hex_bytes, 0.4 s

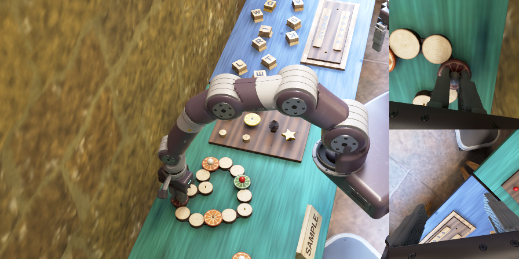R 526 1097 1294, 0 100 0, -83 0 -56, 94. L -139 1342 910, 1 100 0, -85 1 53, 18. Base. Camera 1376, -5 75 66, 100 7 0

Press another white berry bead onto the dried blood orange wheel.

8008008008008008000007FE8078028047F8801AD9800800800
